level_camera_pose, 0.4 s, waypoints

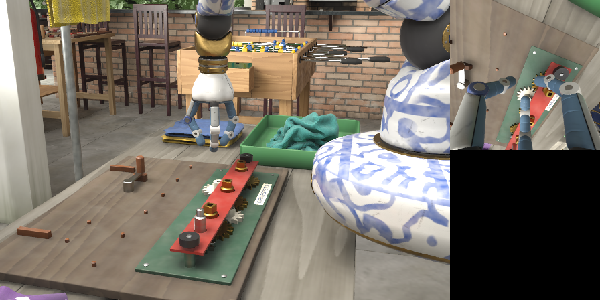R -26 289 982, -1 100 2, 91 2 -41, 38, tips 0 -26 146, 24 14 146, -24 14 146. Base. Camera 397, 0 30 95, 100 0 0
R493572495499600502591502459038t500500500i500500500m500500500 B500500500

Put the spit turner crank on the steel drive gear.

R486572493499600501591501541038i500499500
